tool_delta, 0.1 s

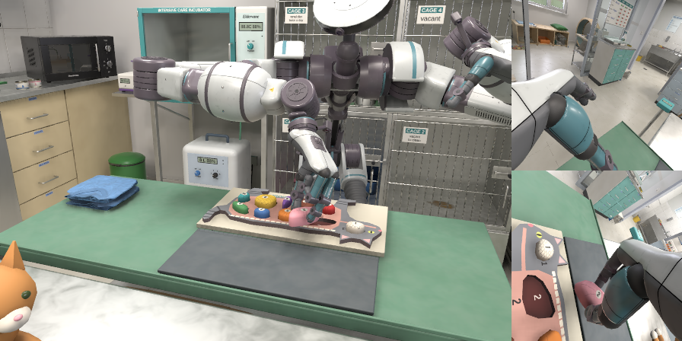R 108 386 841, -30 94 -16, 45 -1 -89, 22, tips 21 28 153, 23 85 155, 9 55 79. L 498 162 893, -49 66 -57, -73 5 69, 119, tips 21 13 152, 30 -130 154, 6 -130 154. Camera 473, 0 33 94, 100 0 0

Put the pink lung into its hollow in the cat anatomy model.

R538480488510499527485t501511498i501491498m500500500 L500500500500500500500
